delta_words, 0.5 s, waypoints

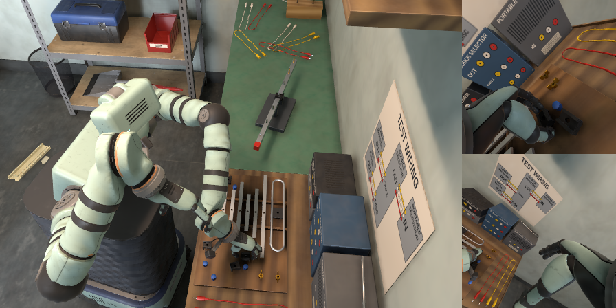R -96 680 417, 0 100 0, 95 0 -30, 81, tips 13 -10 103, 18 89 104, 3 90 105. L 37 1105 543, 0 100 0, -100 0 5, 36, tips 13 -15 104, 17 -64 106, 4 -64 105. Base. Camera 1134, 0 76 65, 100 1 0

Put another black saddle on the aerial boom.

R left 1 tipaway 0t500500500i500500500 L down 5 tipaway 0 close 10t500495500i500506500m500505500 B501500500
